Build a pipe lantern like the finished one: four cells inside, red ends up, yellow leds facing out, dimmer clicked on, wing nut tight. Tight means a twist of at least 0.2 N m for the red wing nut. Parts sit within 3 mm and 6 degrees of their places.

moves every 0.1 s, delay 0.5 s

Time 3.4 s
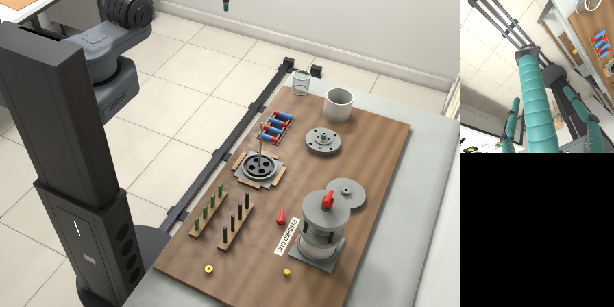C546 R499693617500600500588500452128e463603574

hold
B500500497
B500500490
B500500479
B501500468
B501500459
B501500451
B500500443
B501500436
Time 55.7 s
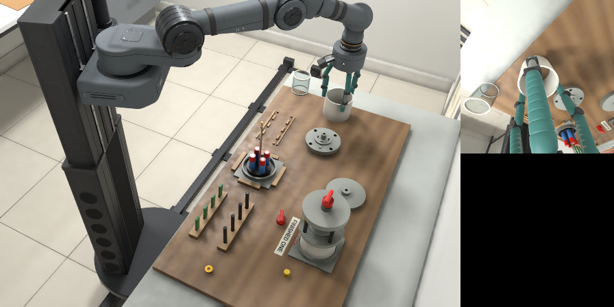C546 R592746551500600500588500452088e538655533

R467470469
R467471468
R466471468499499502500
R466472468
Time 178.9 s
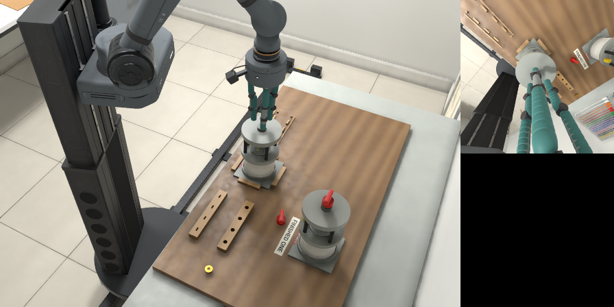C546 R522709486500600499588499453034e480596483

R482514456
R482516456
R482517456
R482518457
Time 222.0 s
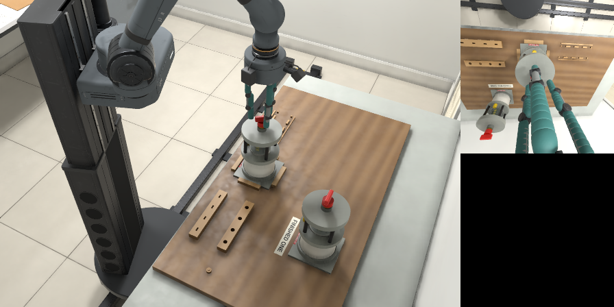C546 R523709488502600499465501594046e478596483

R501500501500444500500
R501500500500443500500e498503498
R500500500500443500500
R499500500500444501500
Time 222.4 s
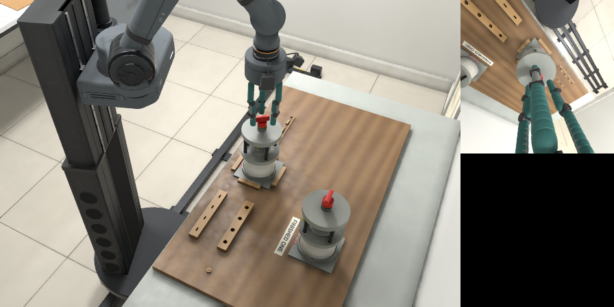C546 R523709487501600500408501538046e479596483

R500500500500444501500
R501500500500443500500
R500500500500443500500
R499500499500444500500
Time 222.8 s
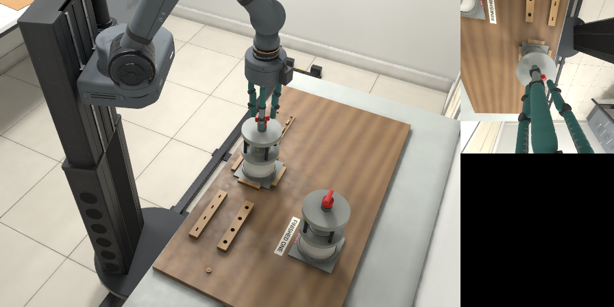C546 R523709487502600500411501454046e478596483

R500500500499444500500
R501500500499444500500
R500500500500444501500
R499500500500444501500
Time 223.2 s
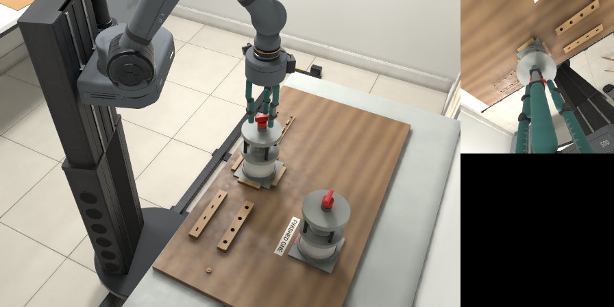C546 R523709487501600501478501403046e479596483

R500500500500443500500
R500500499500443500500
R500500498499444500500
R500500497499446500500e498501499
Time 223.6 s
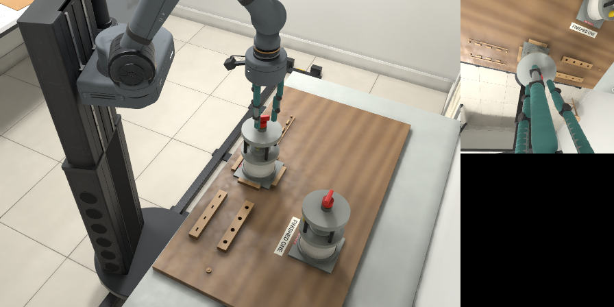C546 R523709487501600500559499419046e479596483

R500500498500454500500
R500500498500466500500
R501500499500482500500
hold
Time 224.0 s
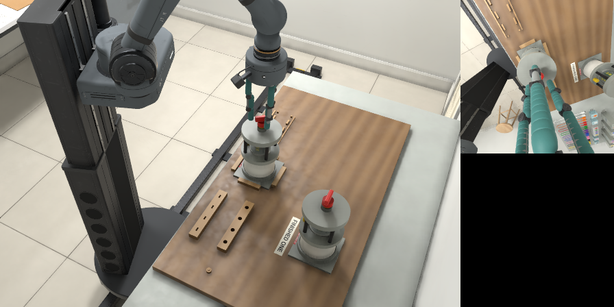C546 R523709487500600500600500493046e479596483

hold
R499500500500500500500
hold
hold
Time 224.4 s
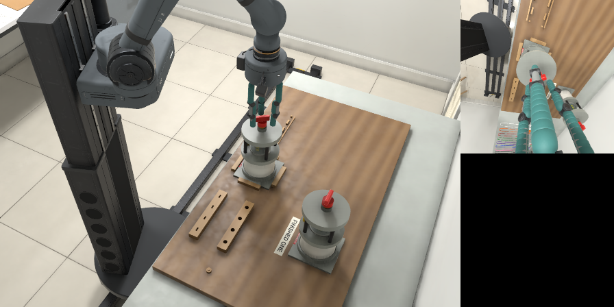C546 R523709485501600499581500559046e479596483

R500500500500500500462
hold
hold
hold
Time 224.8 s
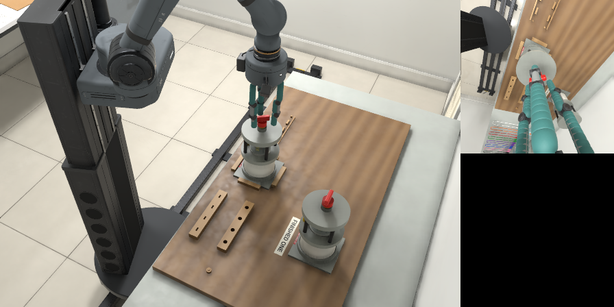C546 R523709485501600499578500563046e479596483

hold
hold
hold
hold
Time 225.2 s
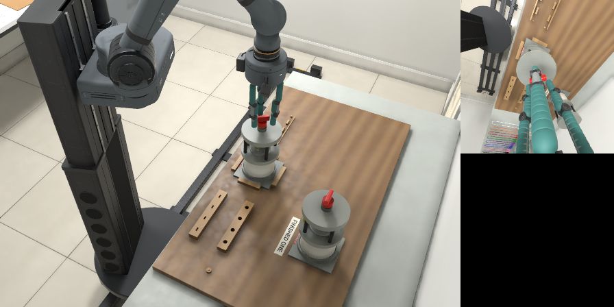C546 R523709485501600499578500563039e479596483

R500500500500503500500
R500500500500513500500
R500500500499526500500
R499500500499540500500
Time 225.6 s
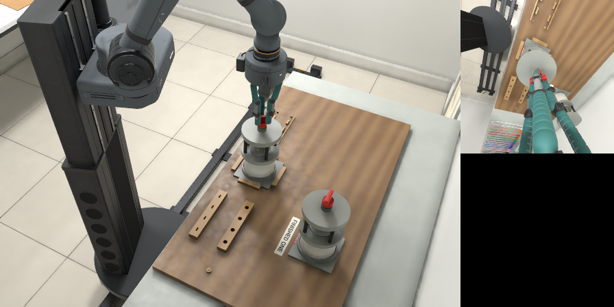C546 R523709485501600499578500563017e479596483

R499500501500551500500
R499500501500555500500e497502499
R499500501500556500500
R499500502500556499500
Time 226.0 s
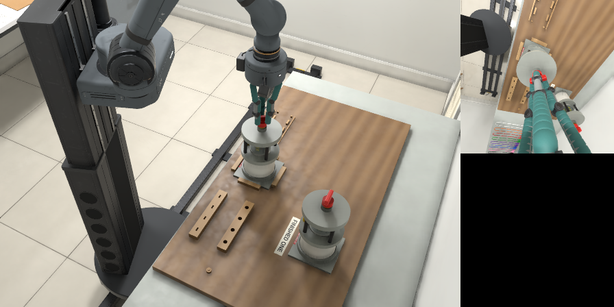C546 R522709486501600500583500556016e479596482

R500500502500556500500
R500500502500556500500
R500500502501556500500
R501500502501556500500
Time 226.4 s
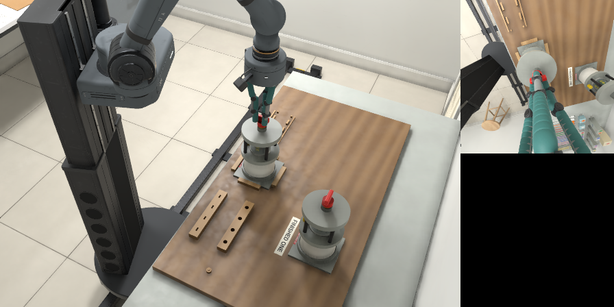C546 R522709486500600499599500487016e478596483

R501500502501556499500
R501500502501556499500
R501500501501556500500
R501500501501556499500
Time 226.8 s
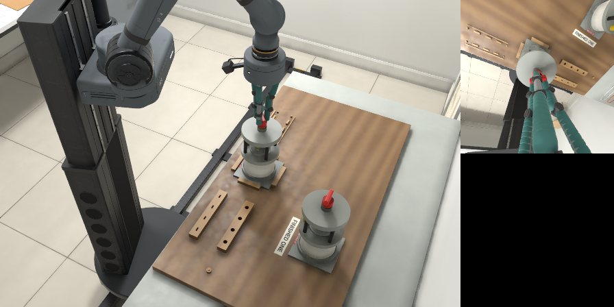C546 R522709487500600500555500417016e478596483

R502500501501556499500e499503499
R502501500501556499500
R502501500501556499500
R502501500500556499500
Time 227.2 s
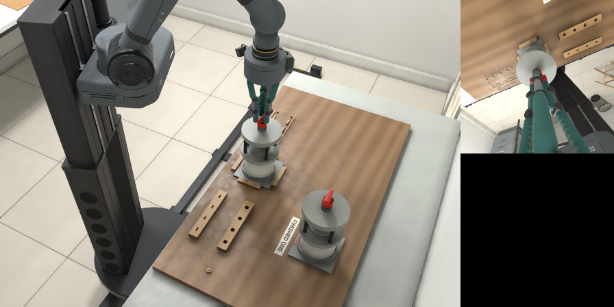C546 R522709488500600500473500404016e479596483

R501501500500556499500
R501501499500556499500
R501501499500556499500
R501501499500557499500e498501499
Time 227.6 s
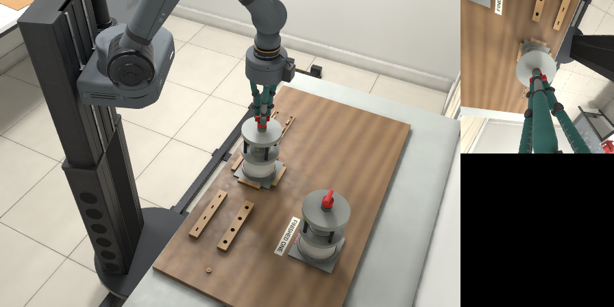C546 R523709488501600500410501457016e479596483

R500501499500555499500
R500501499500545499500
R500501500500534499500
R501501500500520499500
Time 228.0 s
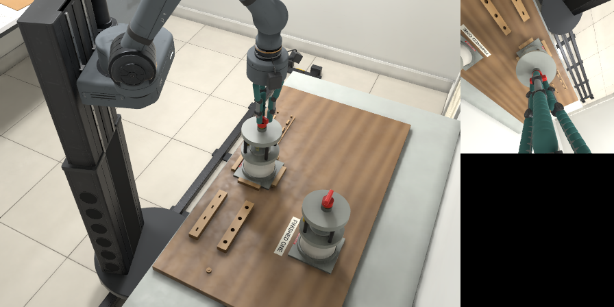C546 R524709487501600500408501540016e480596483

hold
R501501501
hold
R501501501500500499529
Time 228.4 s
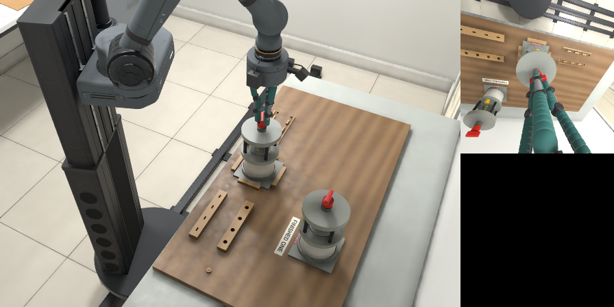C546 R524709486501600500463500593016e480596483

hold
hold
hold
hold
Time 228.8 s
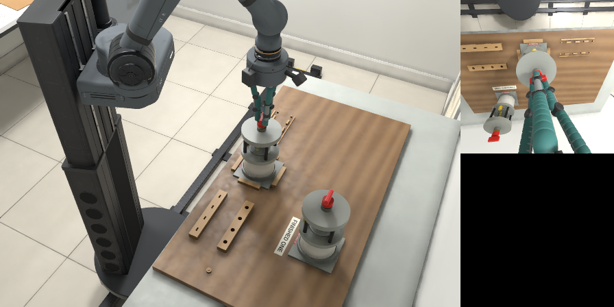C546 R523709486501600500480500598016e480596483

hold
R500500500500498500500
R500500500499487500500
R499500500499475500500
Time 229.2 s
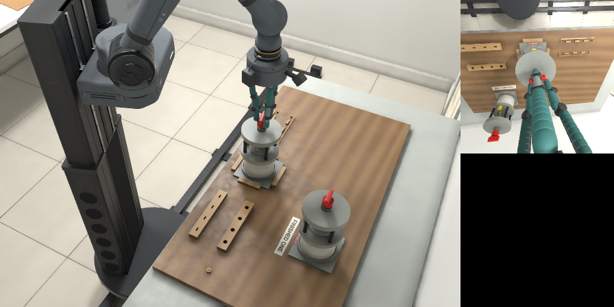C546 R524710486501600500480501598033e479596483

R498500501500461500500
R497500501500451501500
R498500500500448501500
R500500500500447500500e497502498
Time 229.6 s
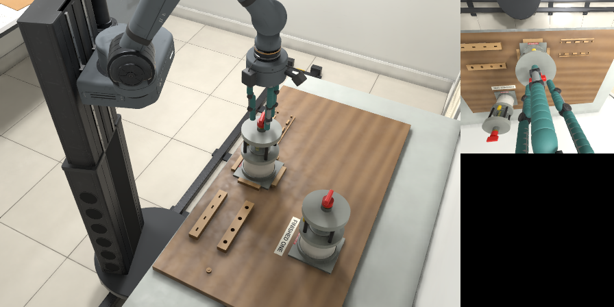C546 R524710486502600500476501597045e479596483

R500500500500446500500
R499500500500446500500
R502500500500447500500
R503500499500448500500
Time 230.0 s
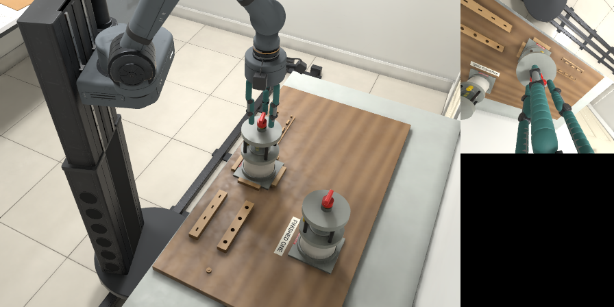C546 R523710487501600500423501564045e479596483

R503500499500457500500
R502499499500468500500
R500499499500482500500
R500500500
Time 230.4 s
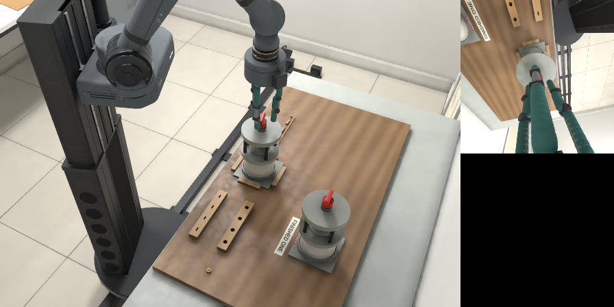C546 R523710487501600500401501487045e479596483

hold
hold
R500500500500500500462
hold
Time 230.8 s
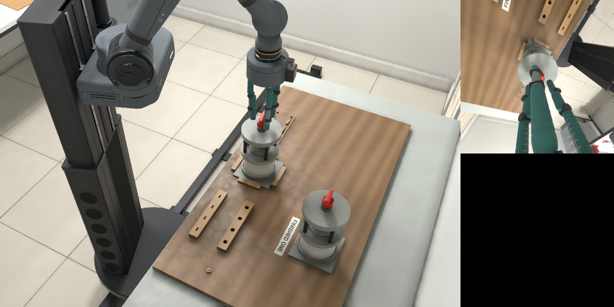C546 R524709486501600501424501435045e479596482

hold
hold
hold
hold
hold
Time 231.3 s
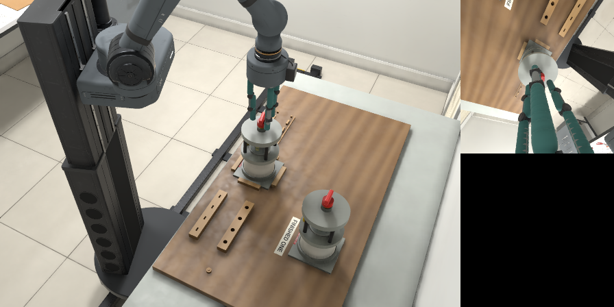C546 R524710486501600501426501433044e479596482

hold
R501500500499502500500
R500500499499513500500
R500500499499527500500
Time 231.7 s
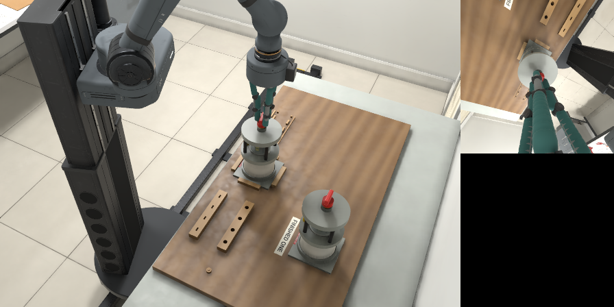C546 R524710486501600501426501433018e479596482

R500500499499542500500
R499500498499552500500
R499500499500556500500e497501499
R499500499500555500500
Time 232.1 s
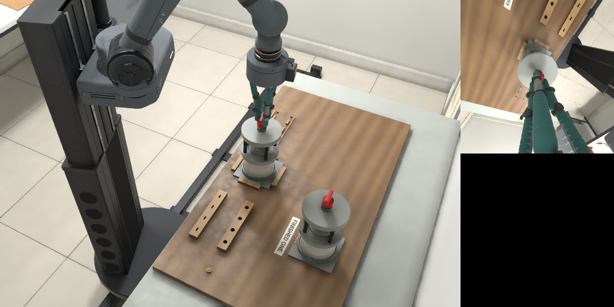C546 R524710486501600501425501434016e480596483

R499500500499546500500
R499500500500535500500
R500500500500520500500
hold
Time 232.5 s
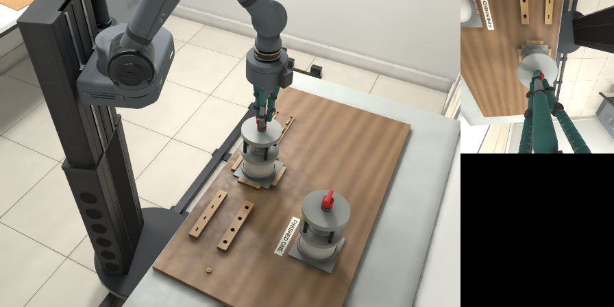C546 R523710486501600500401501485016e480596482

hold
R500500500500502500513
hold
hold
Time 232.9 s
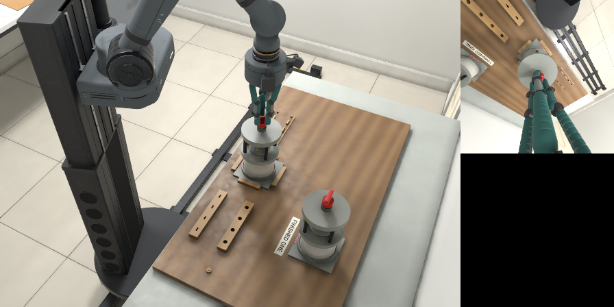C546 R522710486501600500414501551016e479596482

hold
hold
R500501500
R500499500
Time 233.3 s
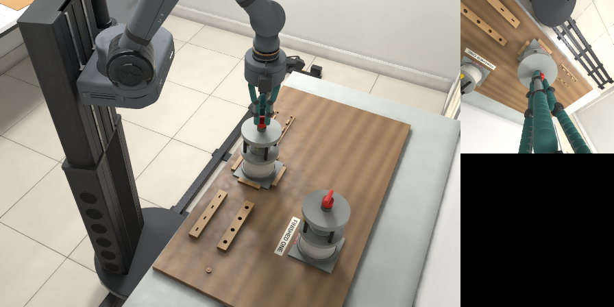C546 R522710486501600500417501555017e479596482

R500490500
R500480500
R500471500
R500467500
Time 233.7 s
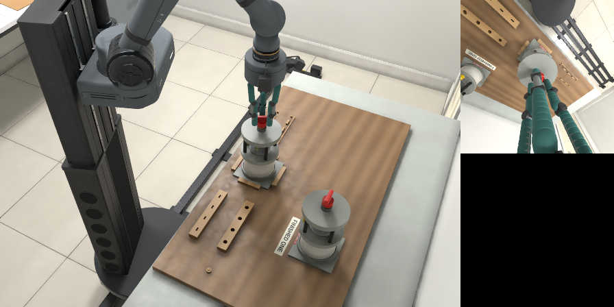C546 R522710486501600500417501556030e479596482

R500472500
R500480500
R500490500
hold
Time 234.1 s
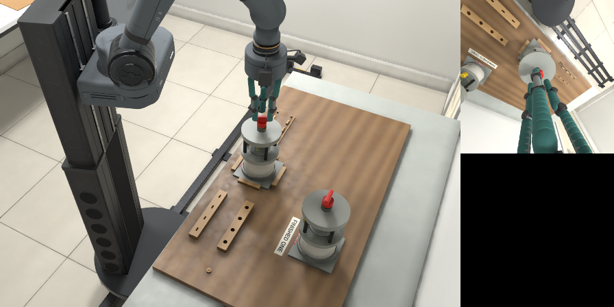C546 R522704486501600500417501556029e476594482

hold
hold
hold
hold
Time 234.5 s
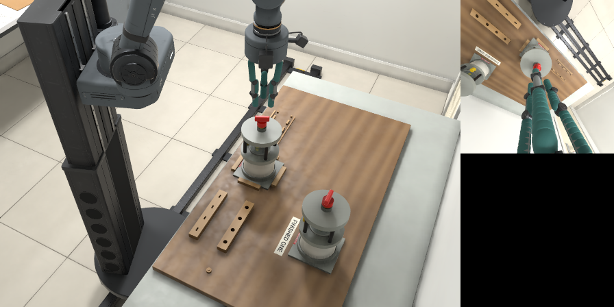C546 R522692486501600500417501556029e470591482

hold
hold
hold
hold
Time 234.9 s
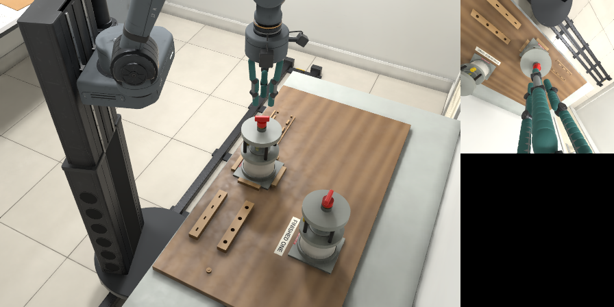C546 R522692486501600500417501556030e470591482

hold
hold
hold
hold
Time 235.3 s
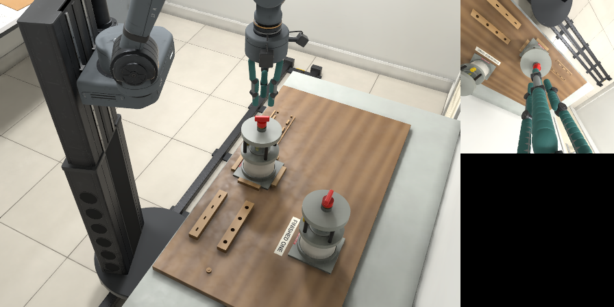C546 R522692486501600500417501556030e470591482

done
